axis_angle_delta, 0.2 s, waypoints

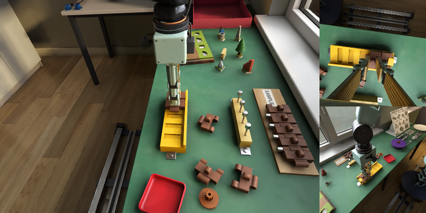R 743 264 79, 1 0 -100, 63 78 1, 23. Base. Camera 467 -161 527, 32 64 -70, 85 -52 -8

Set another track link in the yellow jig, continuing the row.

position: 0.6 -1.2 1.8; rotation: 0.00 0.00 -1.00 2.0
base: 0.0 0.0 0.0
